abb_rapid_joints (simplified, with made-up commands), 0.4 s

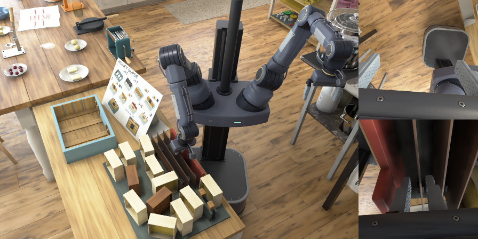R joints -4 41 -4 108 -32 56 -3, 378 -234 107, -30 -17 -94, 50 -86 0, 21. L joints 0 -1 0 84 -20 97 -2, 363 330 455, 0 0 -100, 0 -100 0, 110. Torso joints 573. Base. Camera 1408 -217 1314, -72 -1 -70, -4 100 2
T_ROB_R: MoveAbsJ [-3.6,40.6,-4.0,108.0,-32.4,55.8,-2.7], v10, fine, tool0;
T_ROB_R: g_MoveTo 21.1;
T_ROB_L: MoveAbsJ [-0.2,-1.4,0.0,84.2,-20.2,96.9,-2.4], v10, fine, tool0;
T_ROB_L: g_MoveTo 110.0;
Set_torso [573.3];
Set_base [0.0,0.0,0.0];

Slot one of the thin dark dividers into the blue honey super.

T_ROB_R: MoveAbsJ [-3.1,43.0,-4.6,108.0,-33.2,53.3,-1.9], v50, fine, tool0;
